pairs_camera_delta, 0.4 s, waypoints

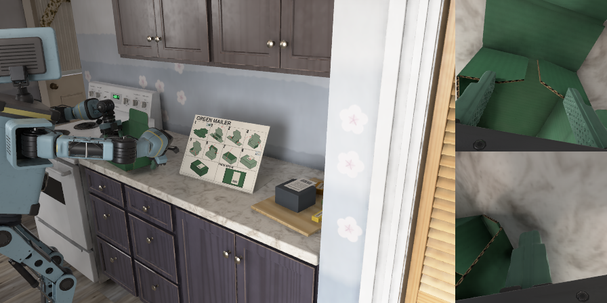R -372 76 1981, -36 64 68, 47 75 -46, 0. L -610 -43 2154, 20 96 19, 69 -27 67, 74. Base. Camera 765, -3 -94 -35

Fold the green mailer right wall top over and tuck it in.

R: position x=-9 y=-17 z=+2 rotation rx=+5.5 ry=-0.6 rz=-0.4 grip=+8 | L: position x=+2 y=+12 z=+5 rotation rx=-0.3 ry=-0.4 rz=+0.9 grip=+2 | base forward=+0 left=+0 turn_left=+0.0
